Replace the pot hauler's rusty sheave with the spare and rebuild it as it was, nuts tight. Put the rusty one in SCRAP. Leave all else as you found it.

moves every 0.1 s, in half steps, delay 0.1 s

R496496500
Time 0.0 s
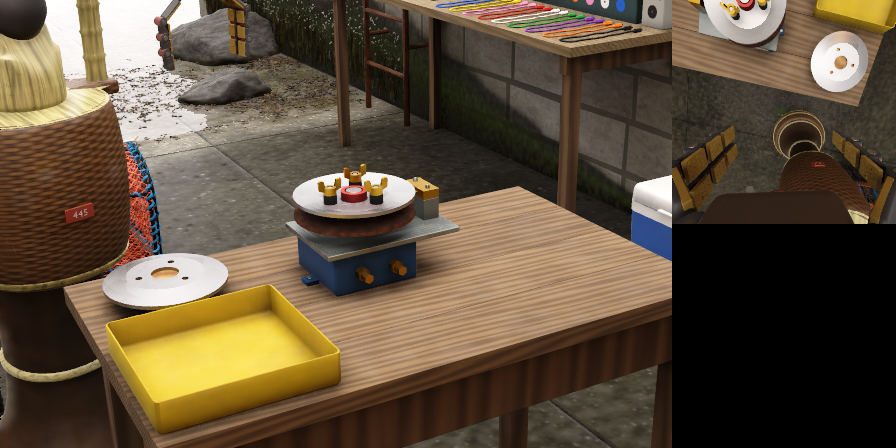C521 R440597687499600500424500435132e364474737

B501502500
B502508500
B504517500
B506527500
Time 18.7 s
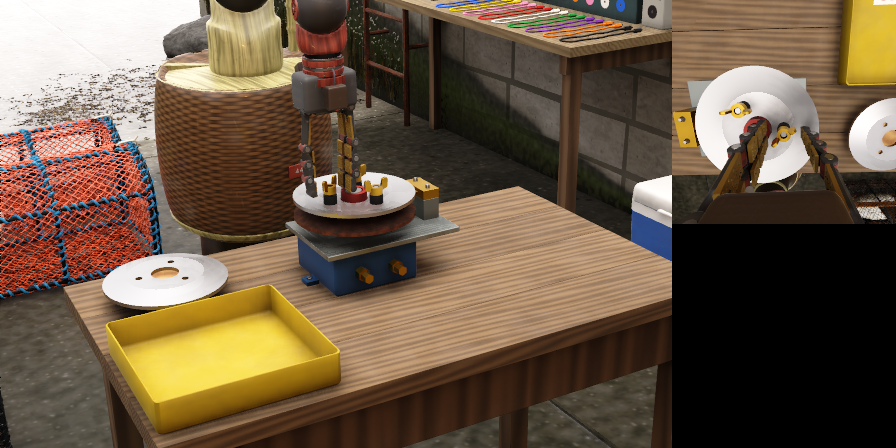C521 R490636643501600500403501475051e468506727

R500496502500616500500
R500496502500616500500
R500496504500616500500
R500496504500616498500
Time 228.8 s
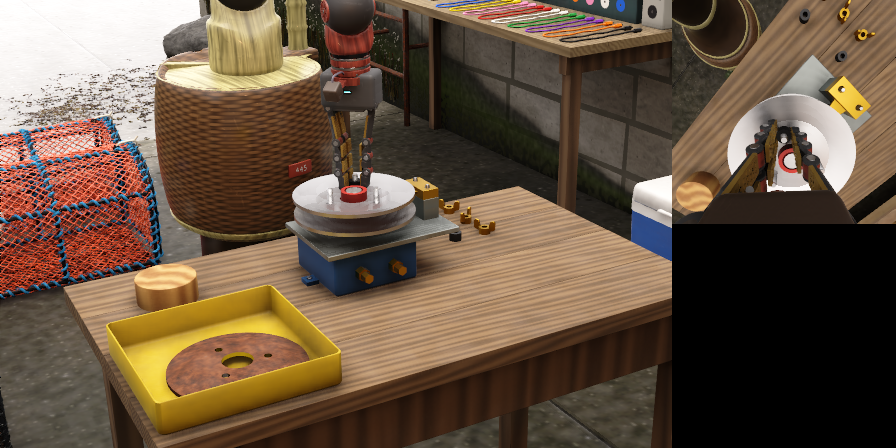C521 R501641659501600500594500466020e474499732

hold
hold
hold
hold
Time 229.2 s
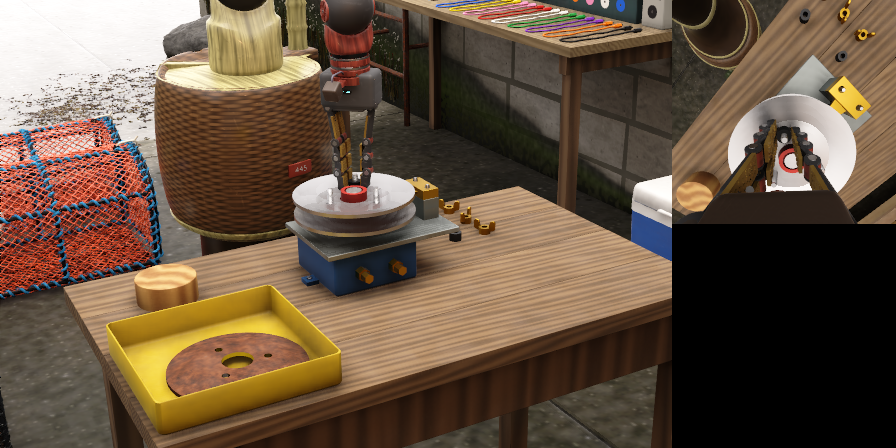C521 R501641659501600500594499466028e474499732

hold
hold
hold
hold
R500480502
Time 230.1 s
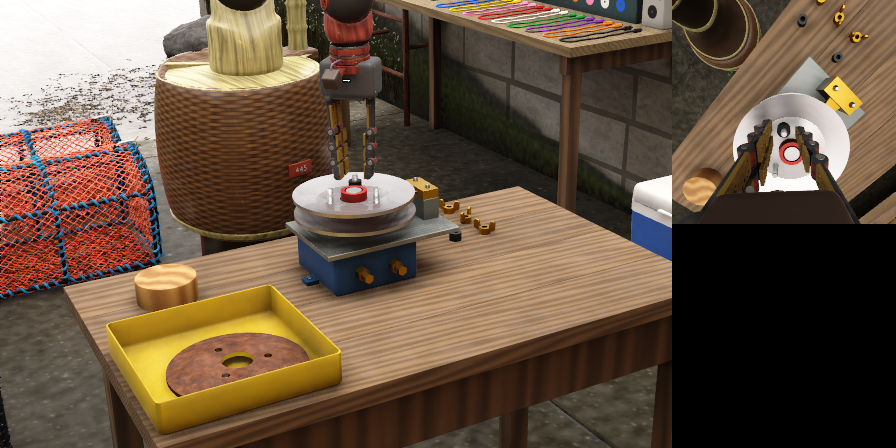C521 R501633659501600500593500464036e472495736

R540464519500542500500
R563480529500564500500
R582490538500580500500
R596496543500592500500
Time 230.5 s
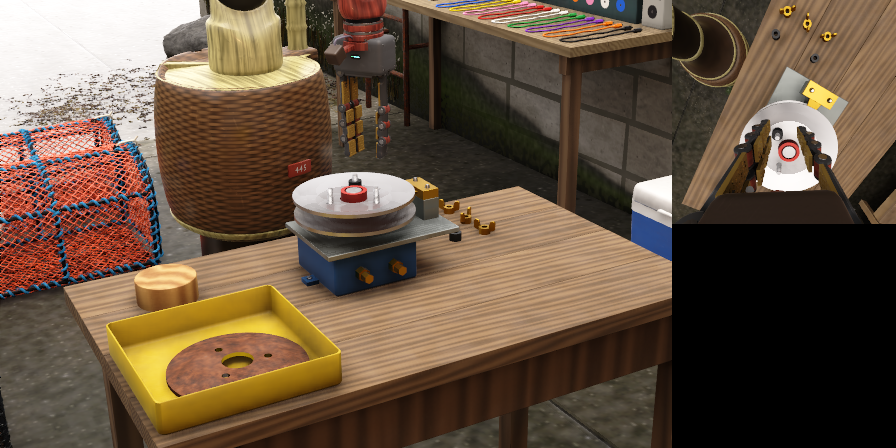C521 R511627663500600500574500433040e477493741

R601496546500600498500
R601504546500604498500
R596514545502604498500
R580534537502594498500
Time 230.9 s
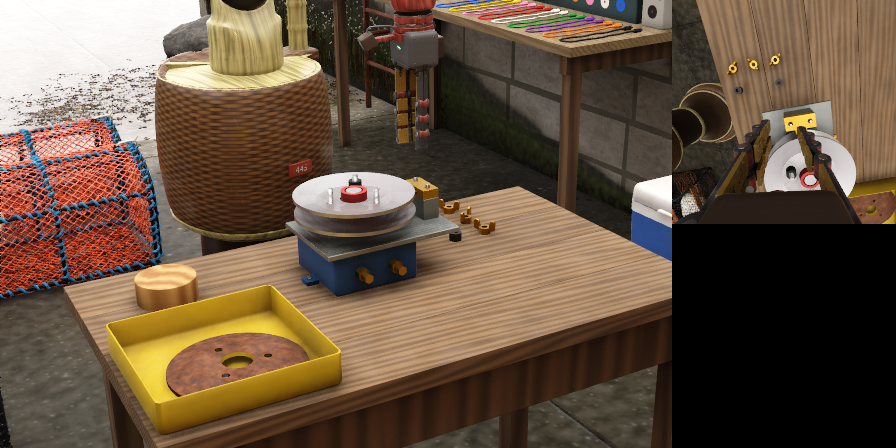C521 R532628672500600499511499401040e488495744

R561552527500580498500
R536578518500564498500
R517596508500552498500
R504604502500544498500
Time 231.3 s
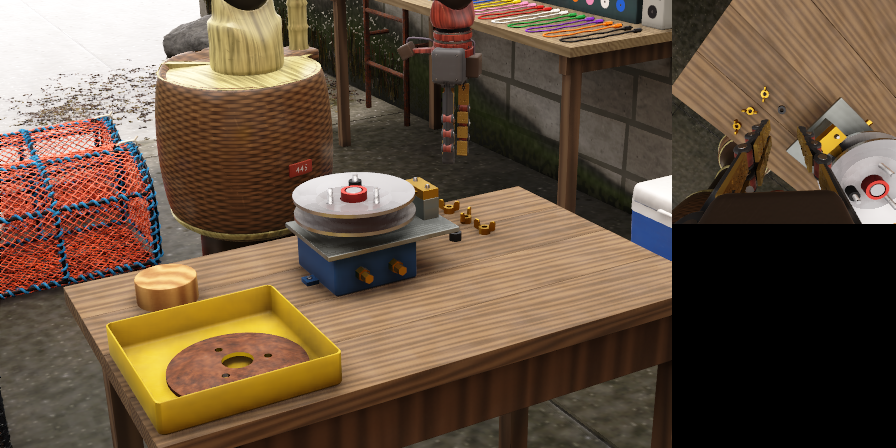C521 R544641677499600500458499409040e497504740

R498598500500536498500
R496576500500526498500
R494550499498516498500
R494524501498508498500
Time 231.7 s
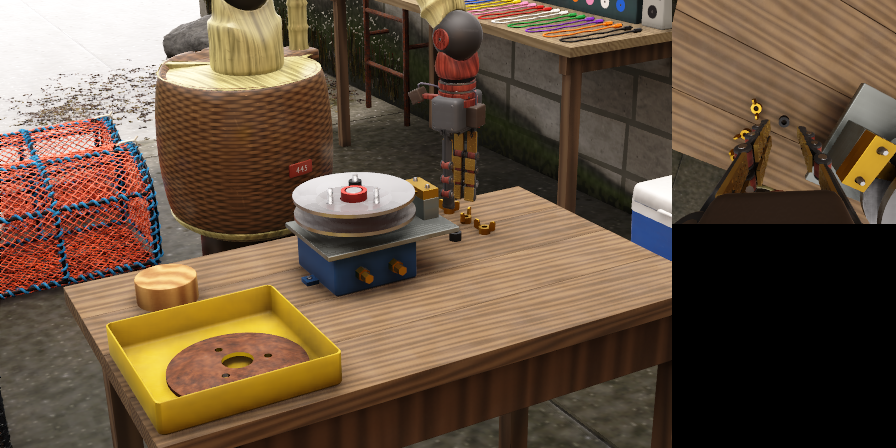C521 R545660677499600500438500422040e501513735

hold
R498498500
hold
hold
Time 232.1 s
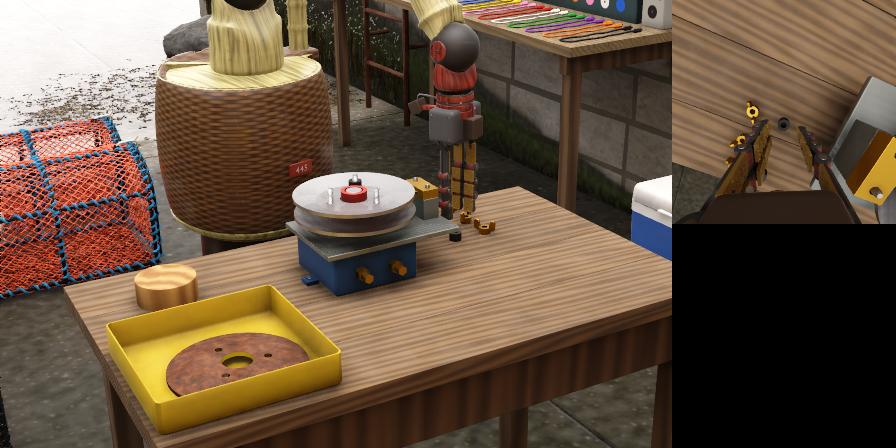C521 R545662677500600500436500423040e501514734

hold
hold
R496496500
hold
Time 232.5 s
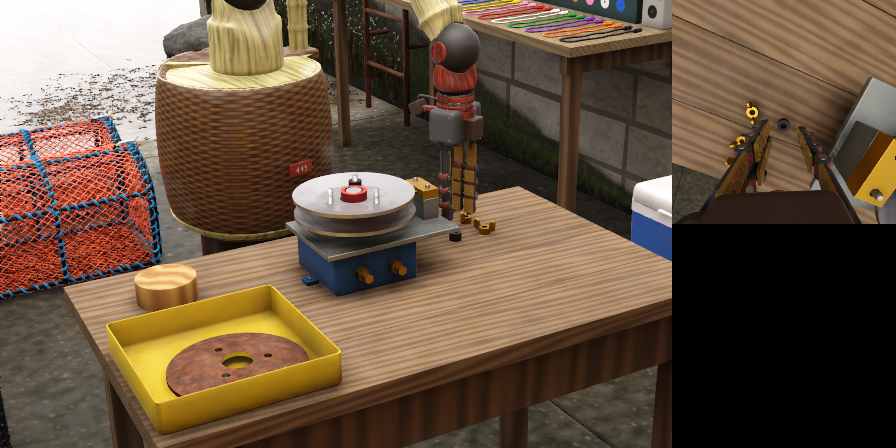C521 R545662677500600500436500423040e501514734

hold
hold
R498480500500500500540
R498458500500500500540
R498432500500500500540
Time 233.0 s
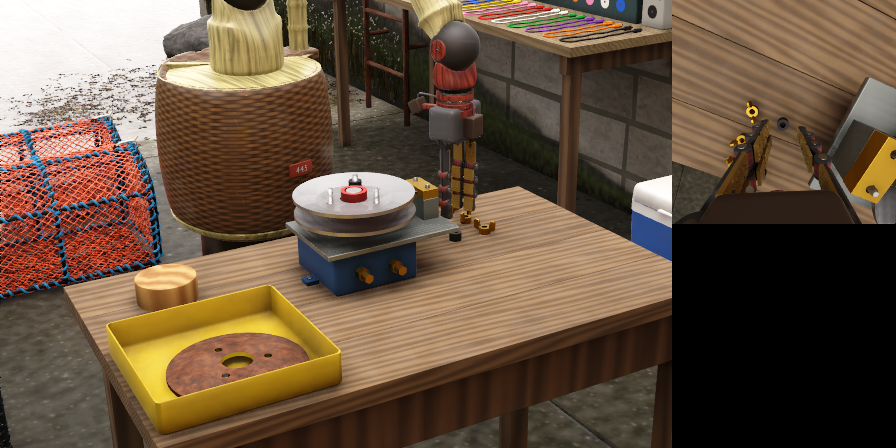C521 R545659677500600500436500423040e500512735

R496422504500500500540
R498432502500500500540
R498452502500500500540
R498476500502500500540
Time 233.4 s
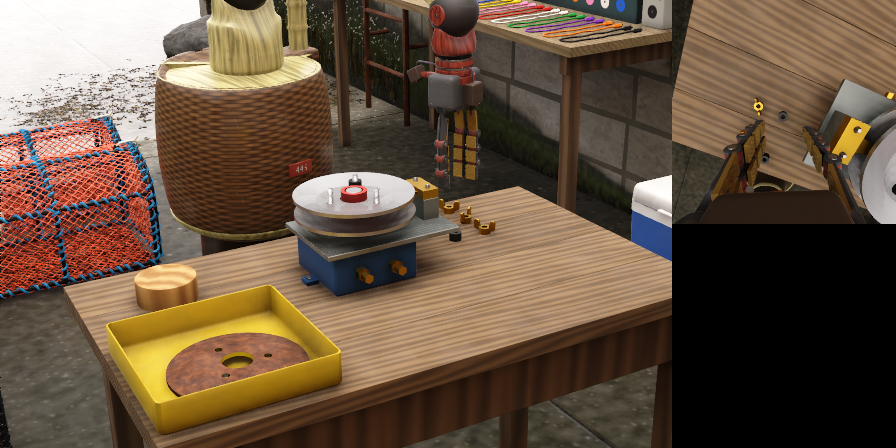C521 R544646677500600499436500423065e497505740

R498490500502500500540
R498498500500500500536
hold
hold
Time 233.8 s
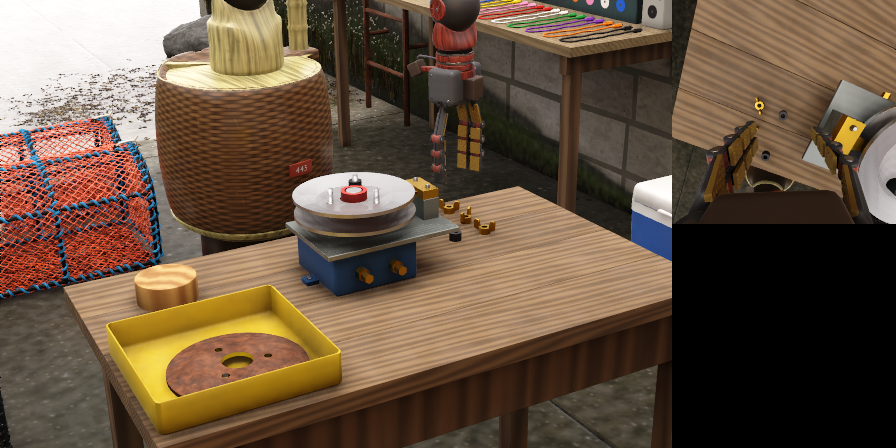C521 R545645677500600500436500423087e496504740

hold
hold
hold
hold
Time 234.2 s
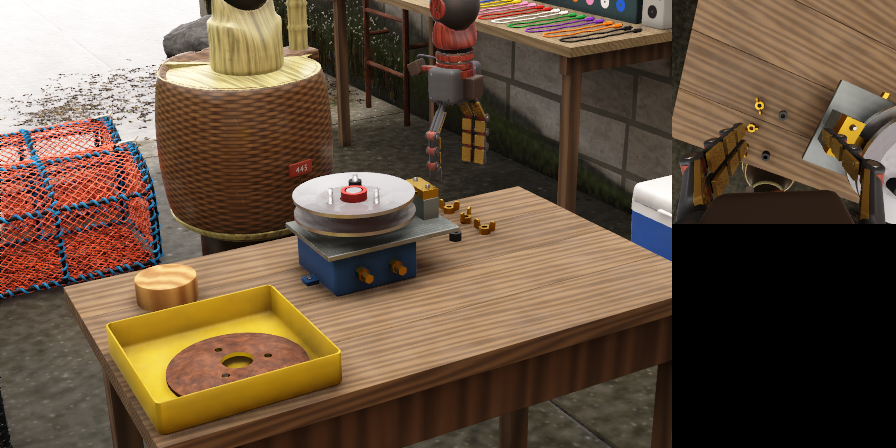C521 R545645677500600500436500423110e496504740

R498504502500500500460
R496512502500500500460
R496518500500500500460
R498518500
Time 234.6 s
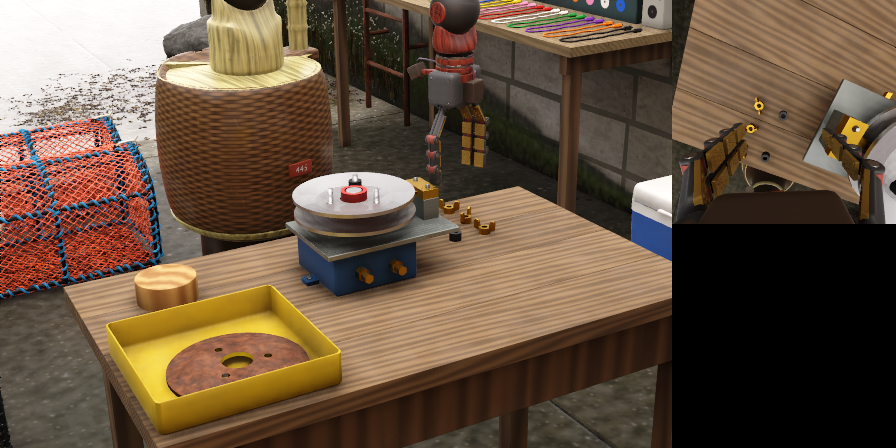C521 R544647677500600500436500423110e497506739

R498518500
R498520502500500500460
R498522502500500500460
R498526502500500498460
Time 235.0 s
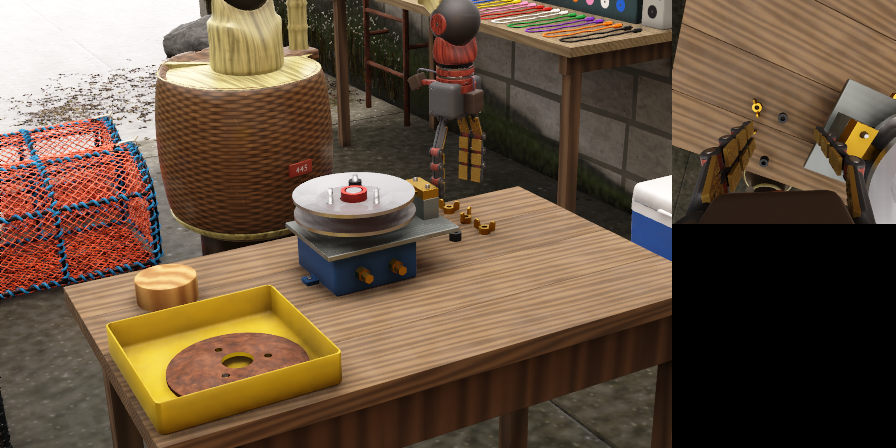C521 R544652677500600500436500423080e499508737

R498532502500500498460
R498536502
R500534502
R500528502
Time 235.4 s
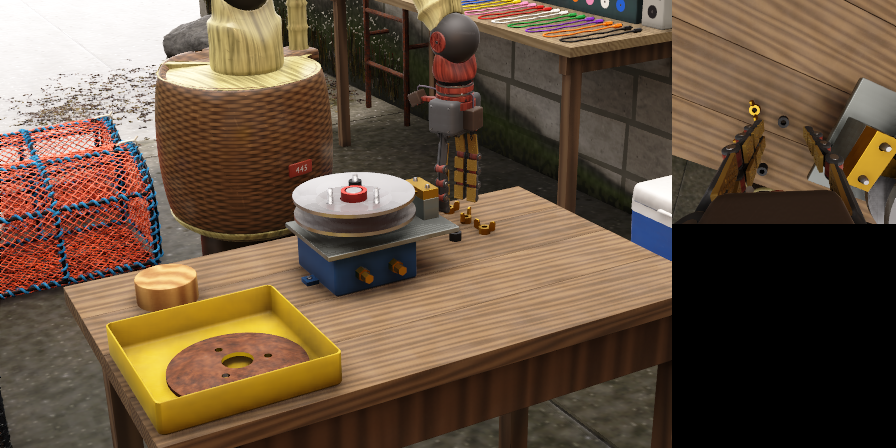C521 R545660677500600500436500423051e501513735

R498514502
hold
hold
R498496502
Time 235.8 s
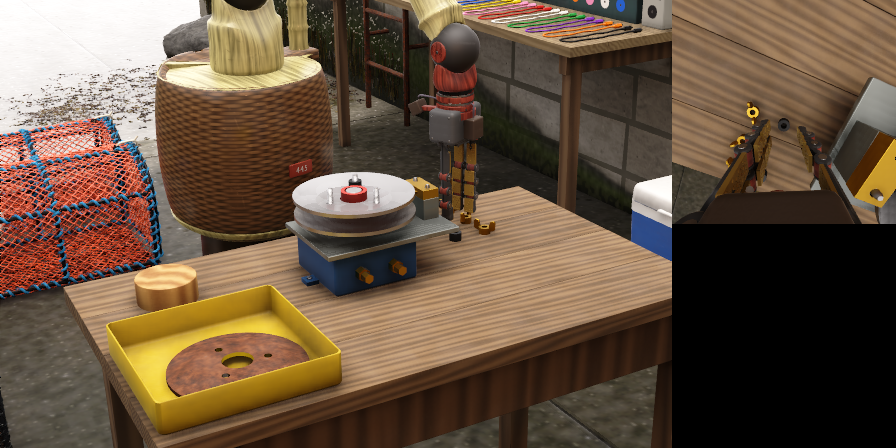C521 R545662677500600500436500423040e501514734

R498500502500500500495
R498510502
R498522502
R498534500
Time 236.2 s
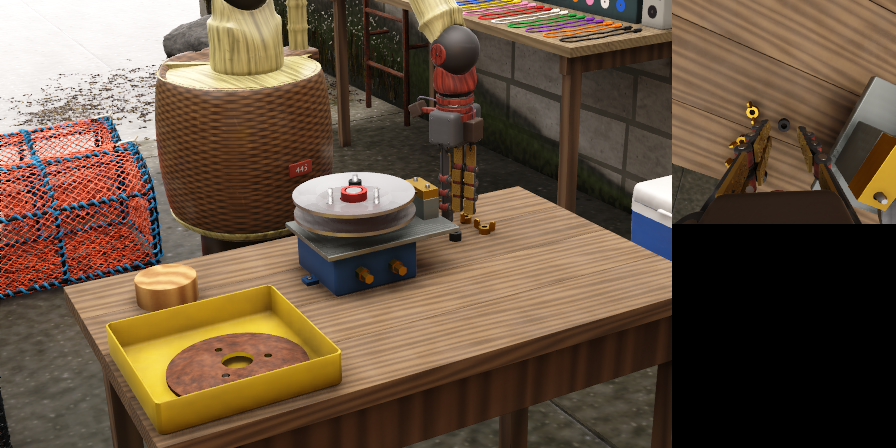C521 R545665678500600500436500423039e502516733

R498540500
R498538502
R498526502
R498510500
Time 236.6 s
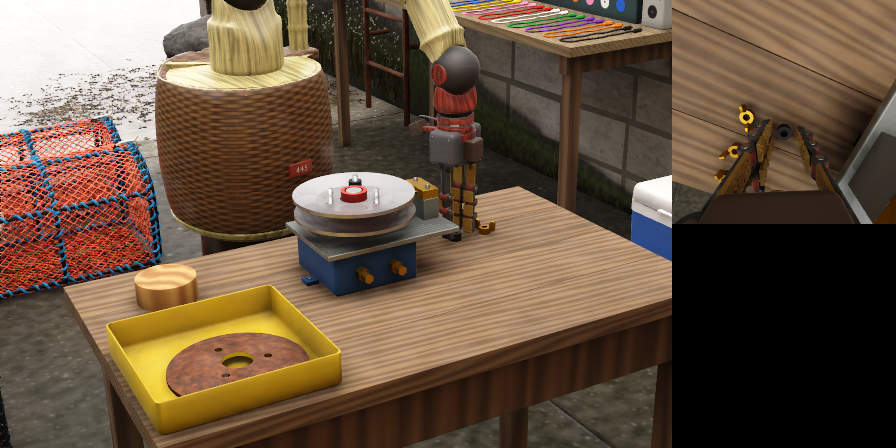C521 R545673677500600500436500423035e504521731

hold
hold
R498498502500500500465
R498498502
hold
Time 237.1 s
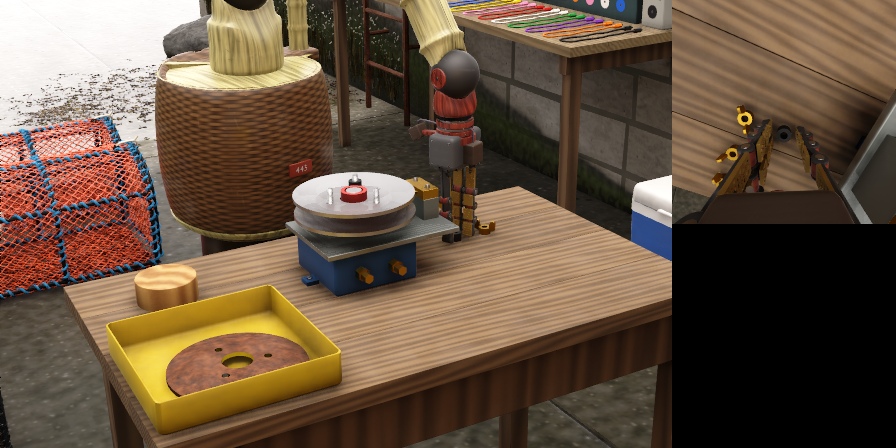C521 R545674678500600500436500423035e504522731

hold
hold
hold
hold
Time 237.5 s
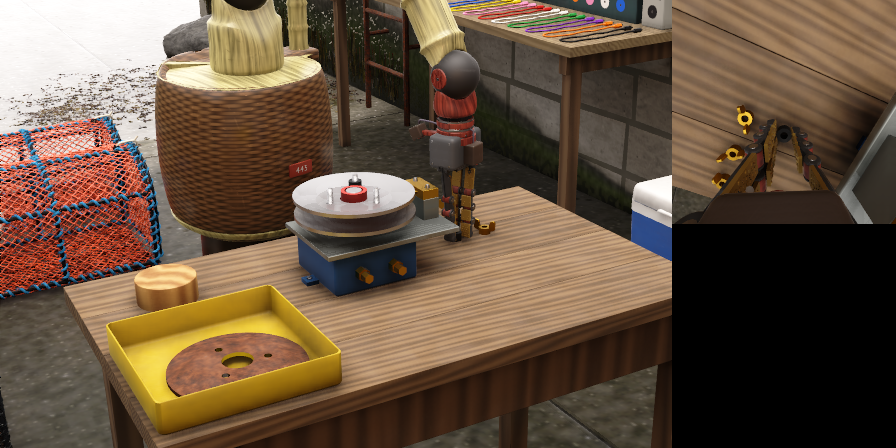C521 R545674678500600500436500423020e504522731

hold
hold
hold
R498478500
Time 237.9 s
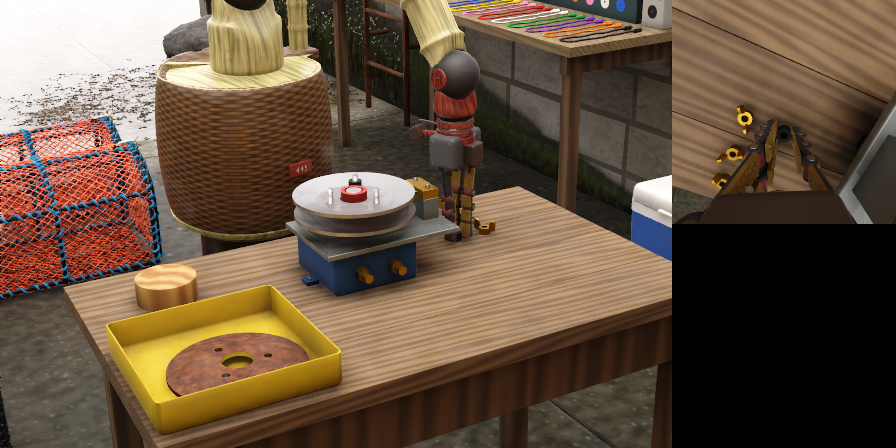C521 R545674678500600500436500423020e504522731

R498460500
R498452500
R496460504500500500500
R498474502
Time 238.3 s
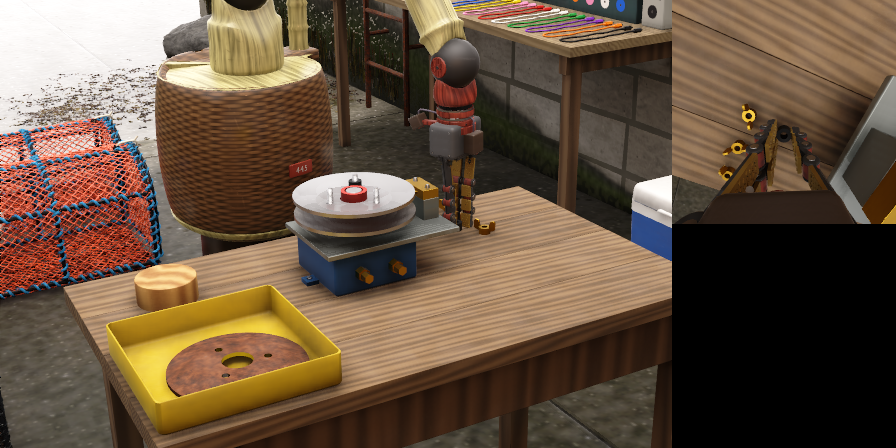C521 R545667677500600500436500423020e502516733

hold
hold
hold
R496478502
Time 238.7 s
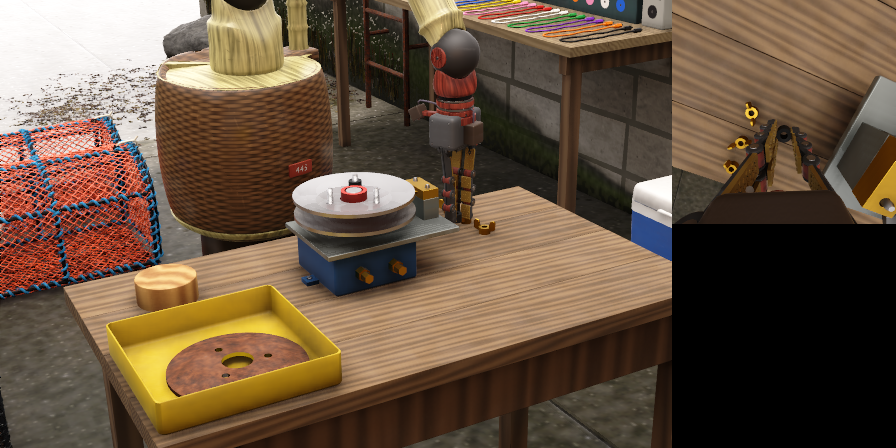C521 R545665677500600500436500423020e502516733

R496458502
R498426500500502500500
R496404502500504500500
R494380497500504500500
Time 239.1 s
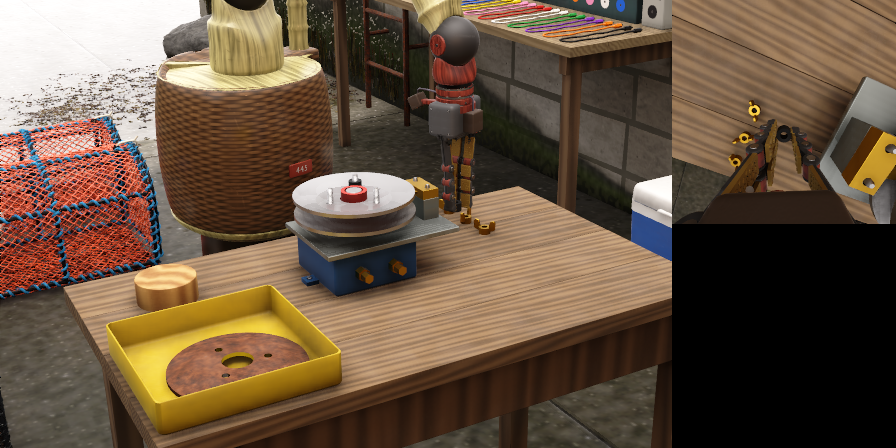C521 R545654677500600499436500423020e498508738

R487374492502504500500
R474388477502506500500
R460414463502506502500
R440442441500508502500
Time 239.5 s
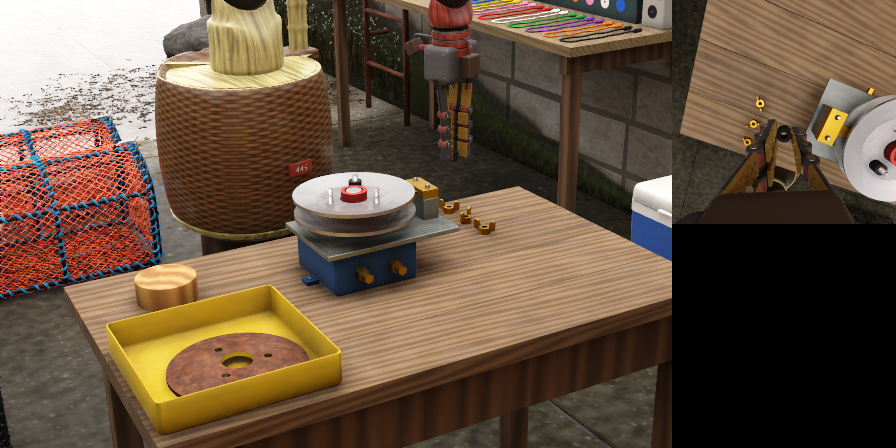C521 R541631675501600500433500426020e490497744

R424464423500510500500
R407482411500510500500
R402490406500510500500
R405496411498510500500
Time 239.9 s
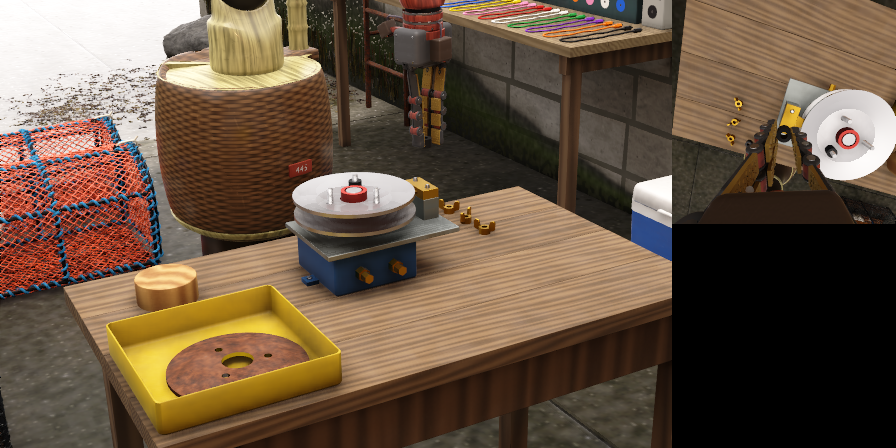C521 R525625658500600501428501430020e482499736

R416500422498510502500
R440508445498506502500
R464518466498504502500
R485528486
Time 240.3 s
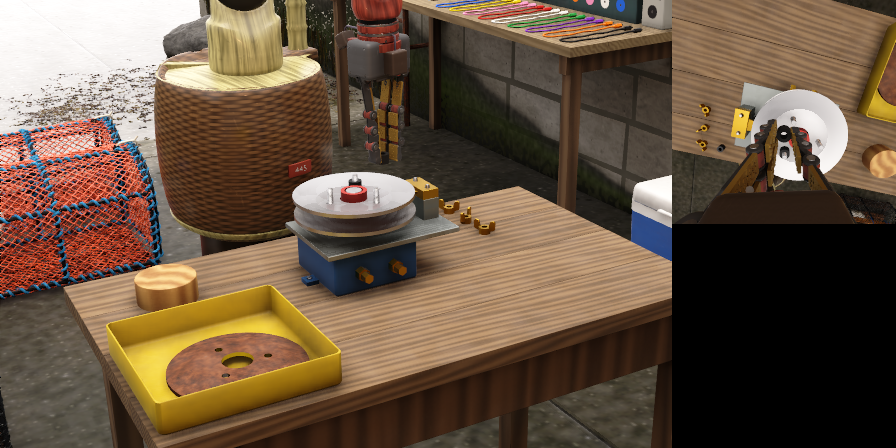C521 R509626643501600501424501435020e476503728

R496534498
R500530502
R500520502
R500514504
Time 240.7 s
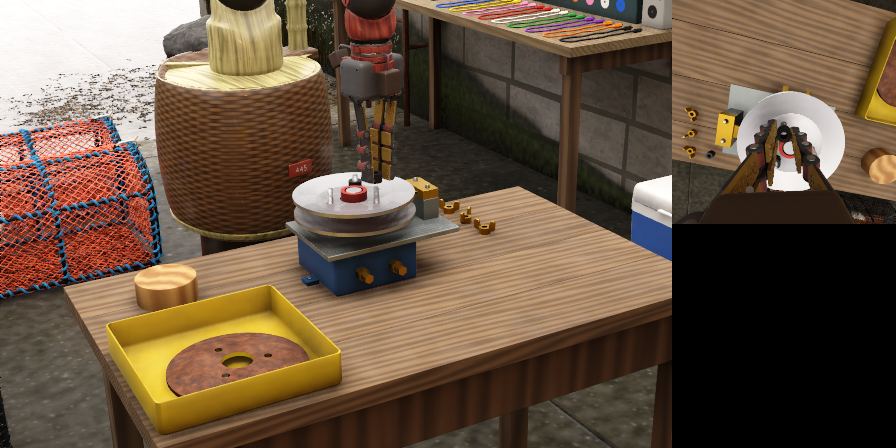C521 R508633642500600500424500435020e477506726

R500512504
R500508504
hold
hold
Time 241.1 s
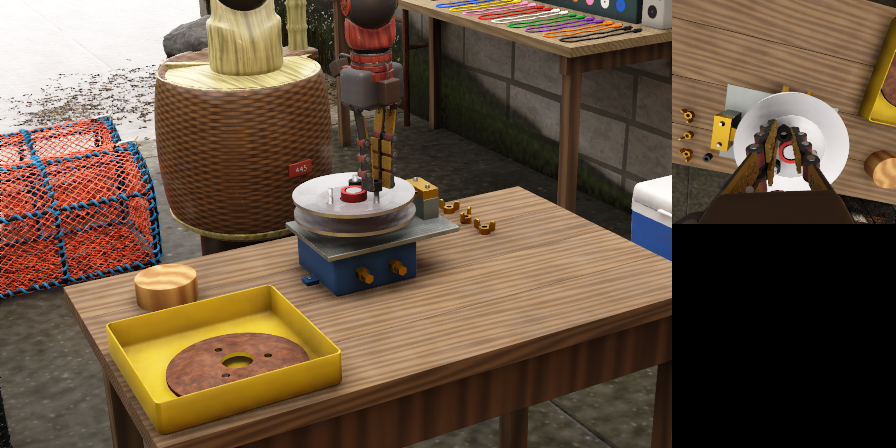C521 R508636642500600500424500435019e477507725

hold
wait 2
R501494506
hold
hold
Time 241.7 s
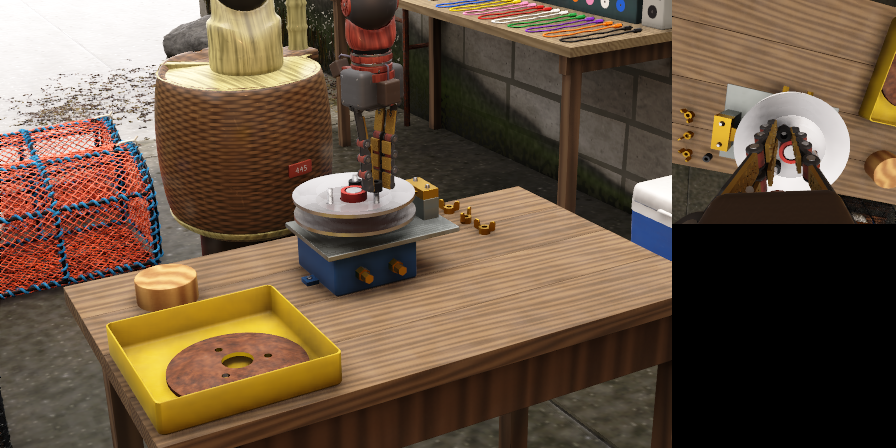C521 R508636642500600499424500435019e477507726

hold
R500508504
R500520504
R500524504
R500518504502500500515
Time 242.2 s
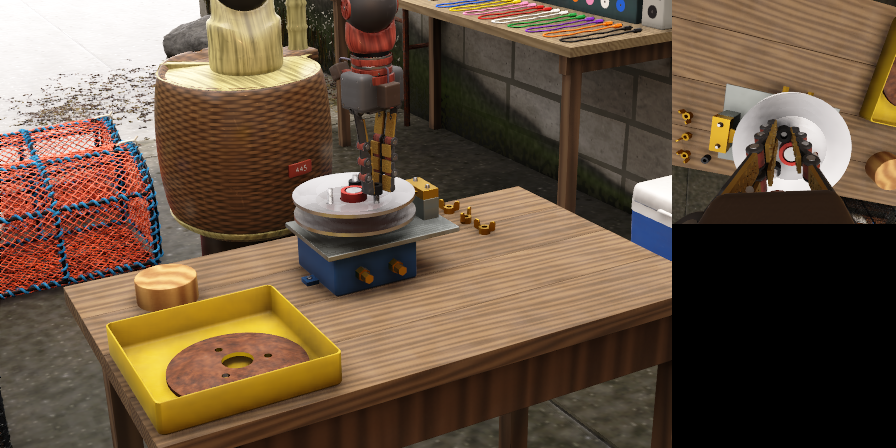C521 R508638642500600499424500435019e478509724

R500510504
R500500504
hold
hold
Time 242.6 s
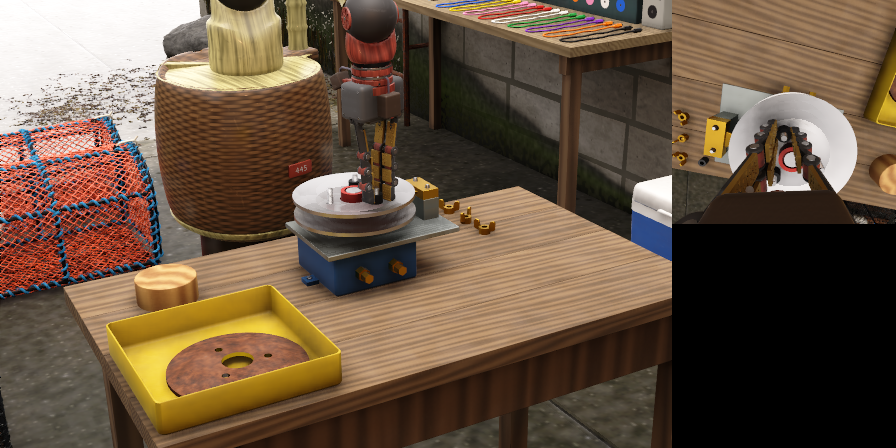C521 R508641642500600500424500435021e478510724

hold
hold
hold
hold
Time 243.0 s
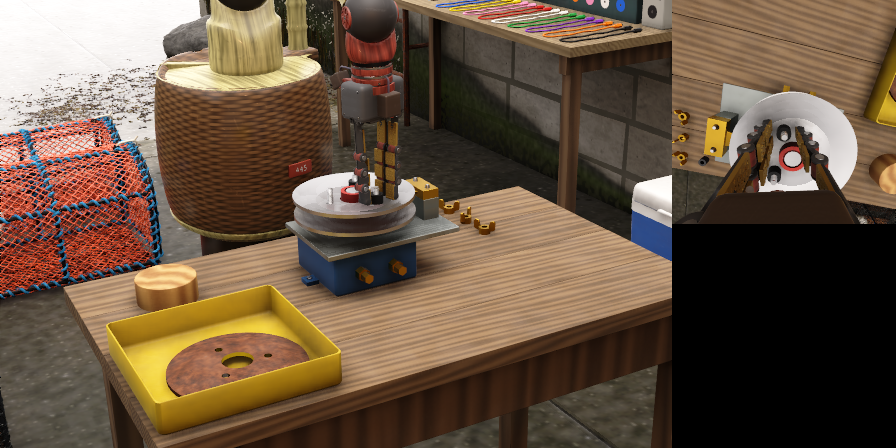C521 R508641642500600500424500435035e478510724

hold
R500480504
R500462504500500500505
R502446504
R503442510500496500500
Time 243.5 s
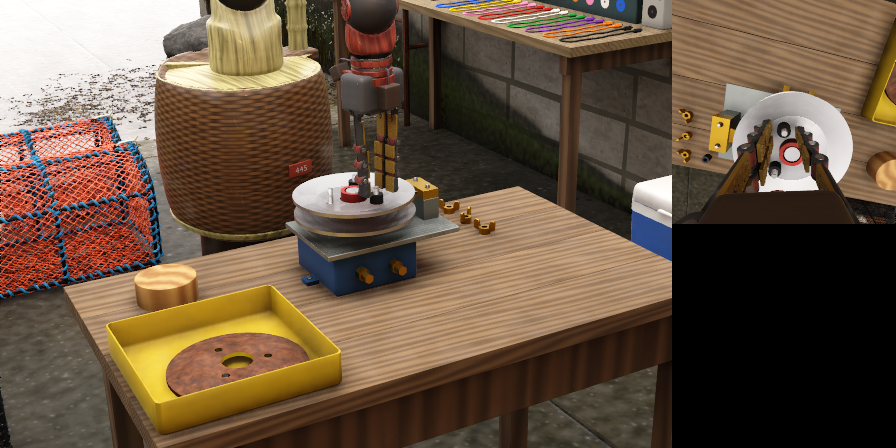C521 R508635642500600500424500435035e477507726

R509450527500490500500
R516464550500486500500
R527482582500478500500
R539490603500470500500
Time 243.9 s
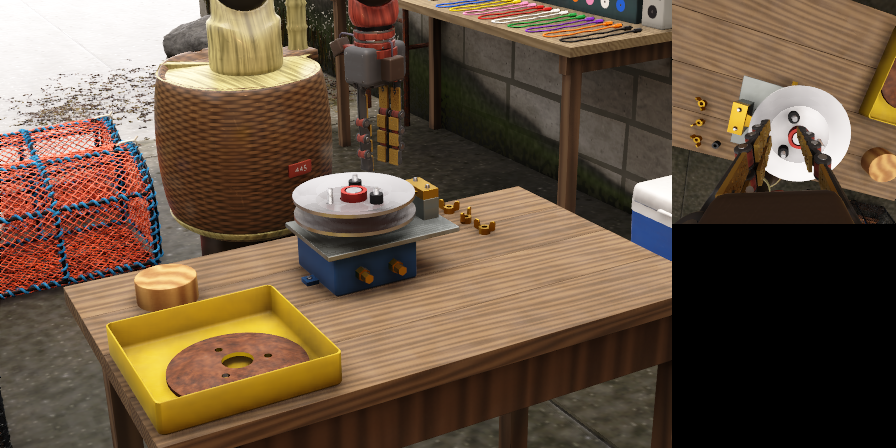C521 R512627652501600500431500427040e477499734

R543494620500464502500
R546496626500462500500
R546498630502462500500
R544500628502464500500
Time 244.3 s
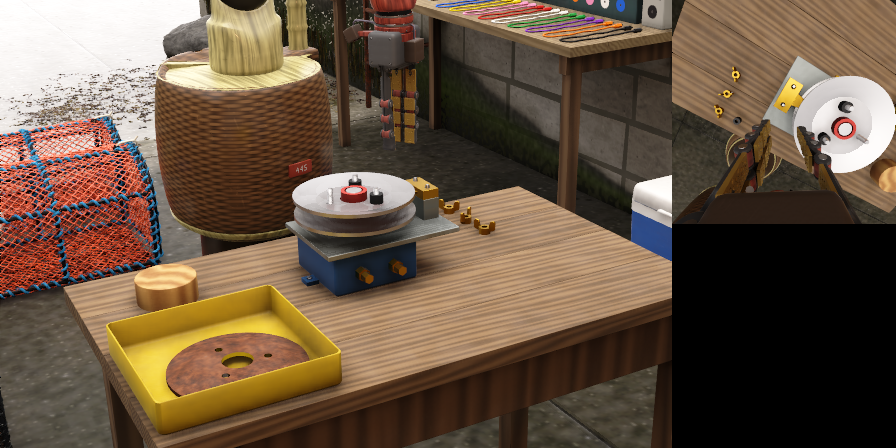C521 R522627677500600499453499412040e480490749

R541506617502466500500
R536518605502466500500
R529538582502470498500
R520558559502476498500
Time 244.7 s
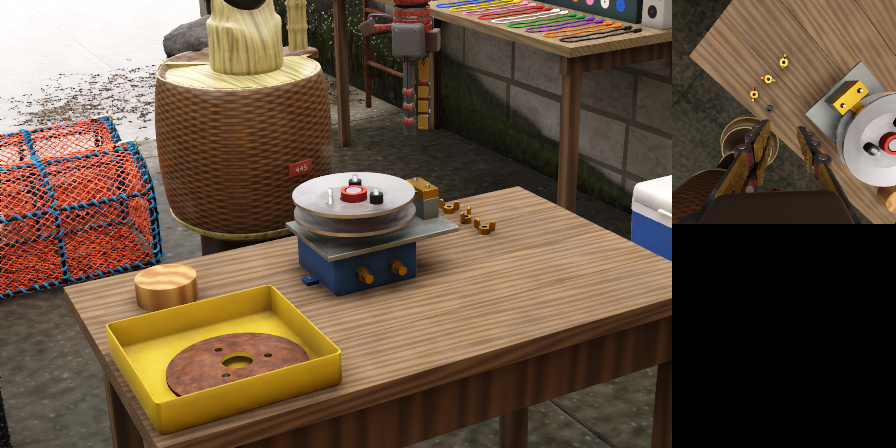C521 R530631699500600499475499403040e483487759

R510584533502480498500
R506604519502484500500
R501604506500488500500
R498592502500490498500
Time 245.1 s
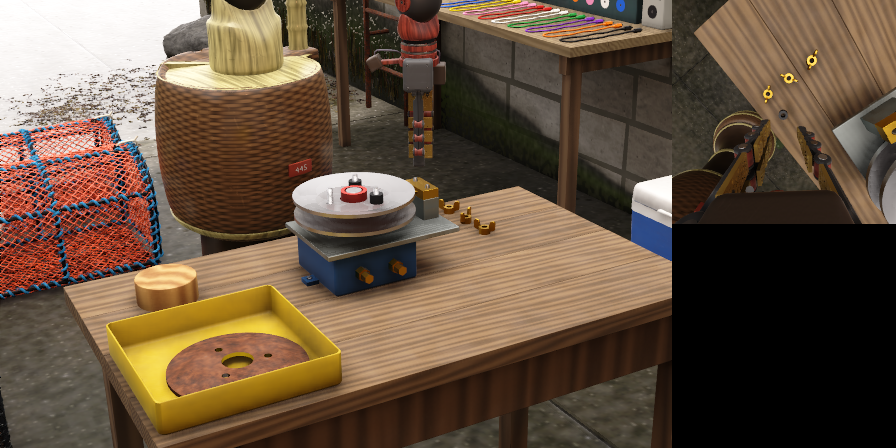C521 R532651704499600500487500401040e492497752

R496566502500492498500
R496540500498494498500
R498516500
hold
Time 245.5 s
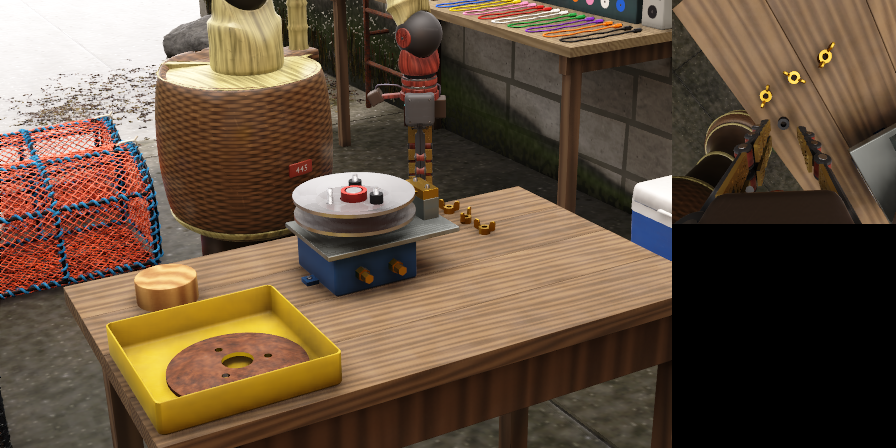C521 R532662705500600500492500400040e496503748

hold
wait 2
R496498500
R496498498
R496498498
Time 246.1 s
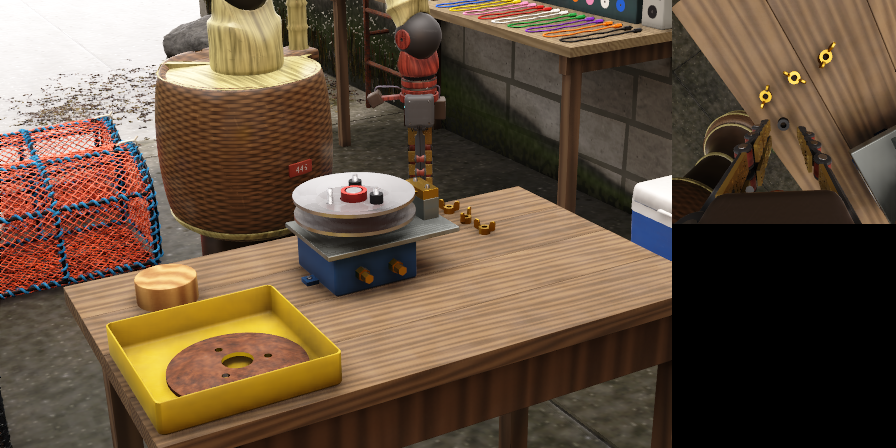C521 R532662704500600499492499400040e496503747

R496498498
hold
hold
R500508502500500500495
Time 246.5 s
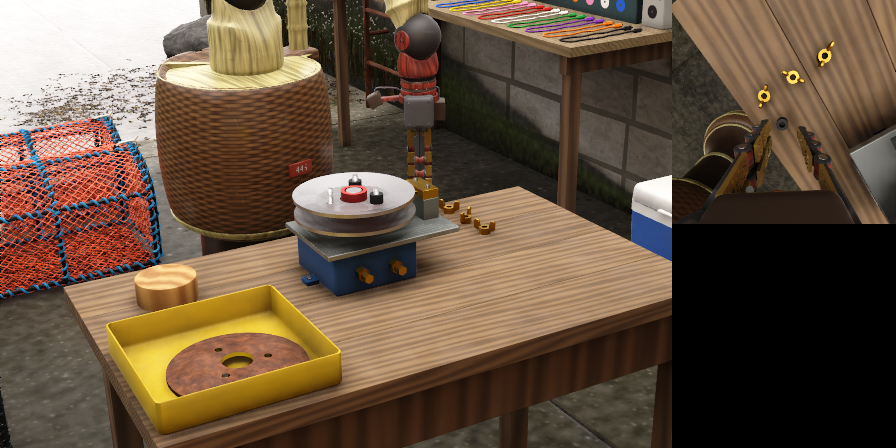C521 R532662704500600500492500400040e495503747

R500522504
R500536504
R500540502
R500538502
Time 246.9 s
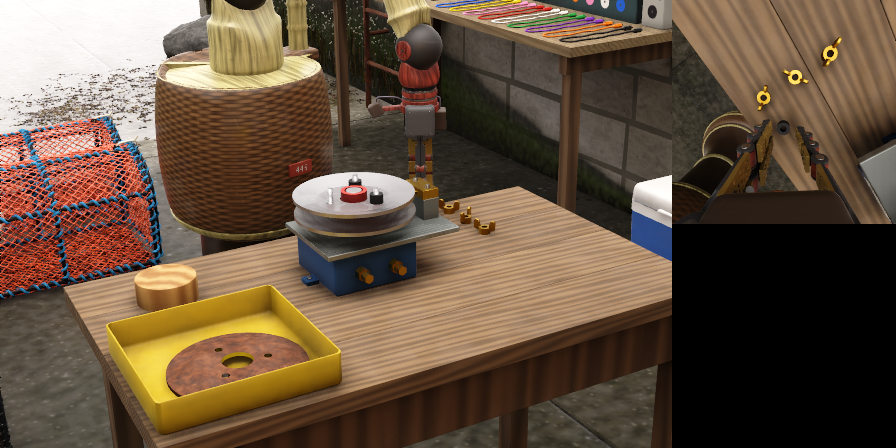C521 R532670704500600500492500400035e499508744

R498526502
R498512500
hold
hold
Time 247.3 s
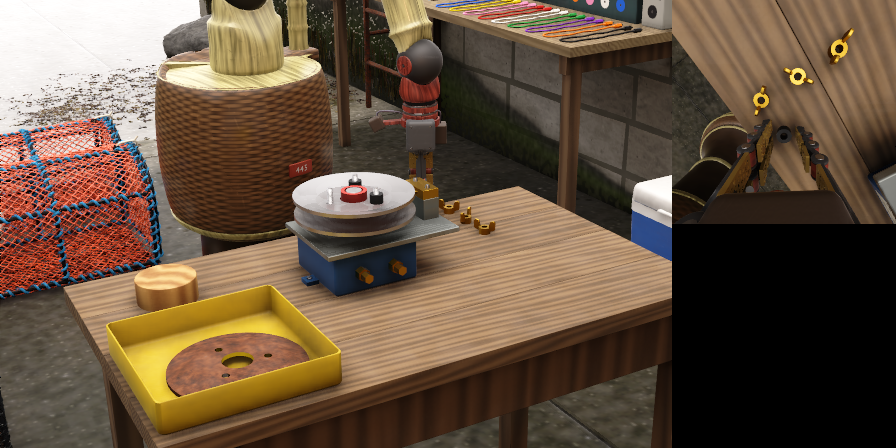C521 R532674705500600500492500400035e500511743

R498496502500500500465
hold
hold
hold
Re508502485
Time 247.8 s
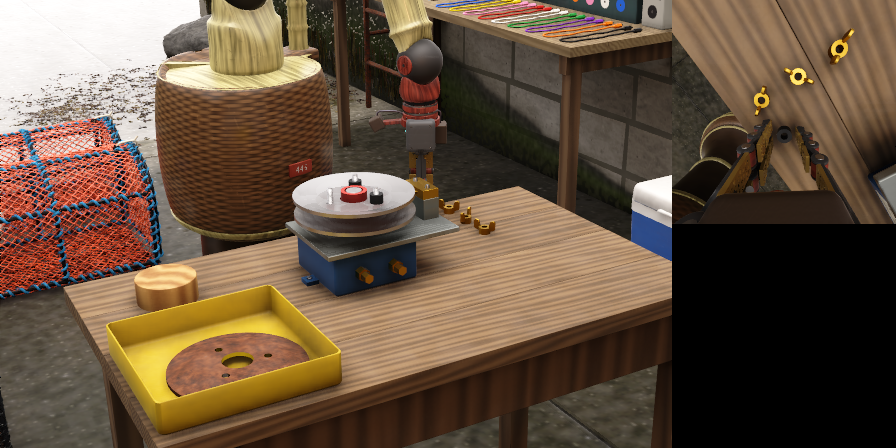C521 R532674705500600500492500400034e500511743

hold
hold
hold
hold
